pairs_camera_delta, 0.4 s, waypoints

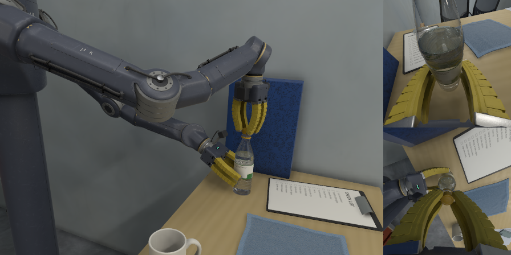R 177 11 932, -3 95 31, 68 25 -70, 18. L 172 168 983, 72 58 -38, -60 23 -77, 56. Camera 513, 2 -95 -31

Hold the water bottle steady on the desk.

R: position x=-1 y=-3 z=+0 rotation rx=-0.2 ry=+0.0 rz=-0.1 grip=-17 | L: position x=+0 y=-2 z=-1 rotation rx=+0.0 ry=+0.1 rz=-0.2 grip=-6
